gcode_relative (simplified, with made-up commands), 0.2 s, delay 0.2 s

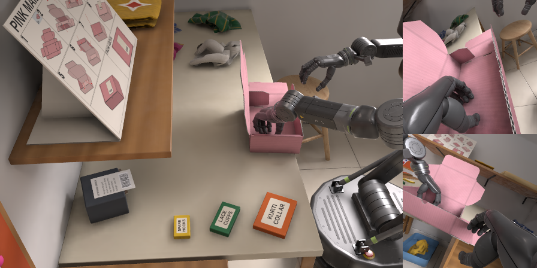R 312 -154 867, 51 24 -83, 86 -9 50, 49, tips 15 15 124, 21 79 125, 4 79 125, -12 80 122, -27 82 109. L 497 47 817, 1 0 -100, -31 95 0, 32, tips 16 -22 124, 21 -69 125, 4 -69 125, -13 -70 122, -27 -71 109. Base. Camera 784 1086 1750, -4 -75 -66, -100 7 -2

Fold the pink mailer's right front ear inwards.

T1 G91 G1 X0.3 Y-0.3 Z-7.6 A0.0 B0.0 C0.0 S48.8
T2 G91 G1 X0.0 Y0.0 Z0.0 A0.0 B0.0 C0.0 S16.7
